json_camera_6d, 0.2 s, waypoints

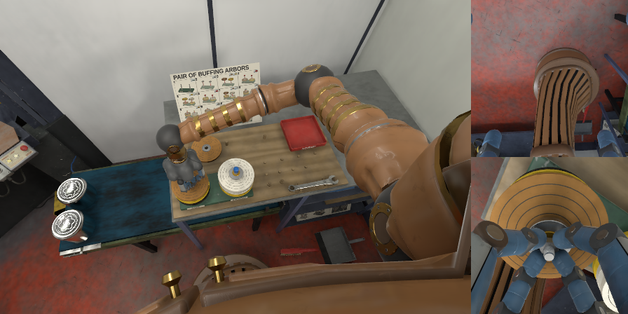R -183 88 902, 0 50 87, 100 3 -2, 15, tips 0 -18 178, 18 1 177, 0 17 177, -19 0 177. L -617 596 384, 0 50 87, -79 -53 30, 195, tips 0 110 179, 110 0 179, 0 -110 179, -110 0 179. Base. Head -17 60. Camera 990, 0 -50 -87
{"right": {"position": [-0.183, 0.088, 0.902], "rotation": [0.032, -0.867, 0.497, 0.999, 0.027, -0.018], "gripper": 0.015, "thumb": [0.000, -0.018, 0.178], "index": [0.018, 0.001, 0.177], "middle": [0.000, 0.017, 0.177], "ring": [-0.019, 0.000, 0.177]}, "left": {"position": [-0.617, 0.596, 0.384], "rotation": [-0.612, 0.686, -0.394, -0.791, -0.531, 0.304], "gripper": 0.195, "thumb": [0.000, 0.110, 0.179], "index": [0.110, 0.000, 0.179], "middle": [0.000, -0.110, 0.179], "ring": [-0.110, 0.000, 0.179]}, "base": [0.000, 0.000, 0.000], "head": [-0.298, 1.050]}

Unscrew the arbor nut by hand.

{"right": {"position": [-0.184, 0.088, 0.902], "rotation": [-0.388, -0.800, 0.457, 0.922, -0.336, 0.193], "gripper": 0.000, "thumb": [0.000, -0.016, 0.176], "index": [0.011, -0.002, 0.174], "middle": [0.000, 0.011, 0.174], "ring": [-0.014, 0.001, 0.175]}, "left": {"position": [-0.617, 0.595, 0.384], "rotation": [-0.612, 0.686, -0.393, -0.791, -0.531, 0.303], "gripper": 0.195, "thumb": [0.000, 0.110, 0.179], "index": [0.110, 0.000, 0.179], "middle": [0.000, -0.110, 0.179], "ring": [-0.110, 0.000, 0.179]}, "base": [0.000, 0.000, 0.000], "head": [-0.298, 1.050]}
